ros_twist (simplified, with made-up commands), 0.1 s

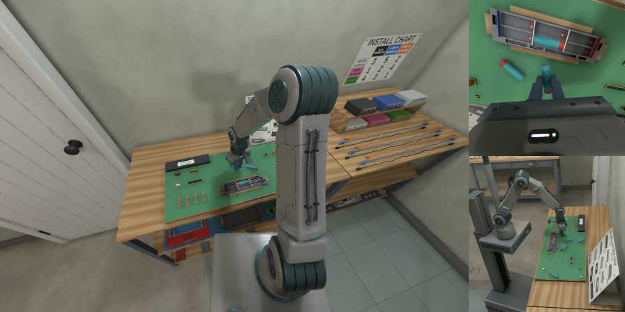R 484 123 87, 1 1 -100, -54 84 0, 17. Base. Camera 1 149 720, 66 -1 -75, -2 -100 0

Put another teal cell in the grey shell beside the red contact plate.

twist: {linear: {x: -0.122, y: 0.062, z: -0.017}, angular: {x: -0.01, y: 0.06, z: 1.54}}
gripper: {position: 0.000}
cmd_vel: {linear: {x: 0.000, y: 0.000}, angular: {z: 0.00}}
